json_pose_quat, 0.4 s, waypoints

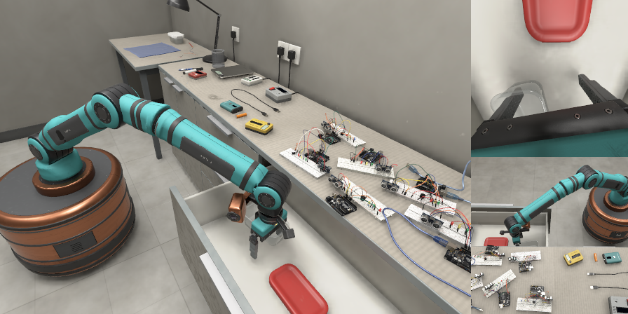R 1083 -246 37, -1 0 -100, -53 -85 0, 110. Camera 1127 -807 756, -21 79 -57, 97 25 0
{"arm": {"position": [1.083, -0.246, 0.037], "rotation": [0.001, -0.960, 0.278, 0.004], "gripper": 0.110}}

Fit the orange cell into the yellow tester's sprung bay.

{"arm": {"position": [1.067, -0.230, 0.107], "rotation": [0.001, -0.953, 0.304, 0.004]}}
